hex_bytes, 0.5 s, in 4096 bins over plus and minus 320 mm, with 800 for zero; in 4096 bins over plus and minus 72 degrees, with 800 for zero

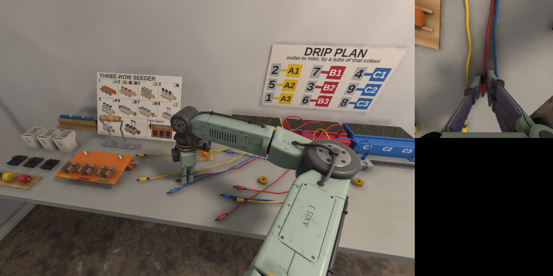R -78 530 442, -6 100 -2, 34 0 -94, 11. Base. Head 9 38. Camera 549, 0 62 79, 100 0 0

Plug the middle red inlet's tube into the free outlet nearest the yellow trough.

7F58036DA800800800FF8800800800800800
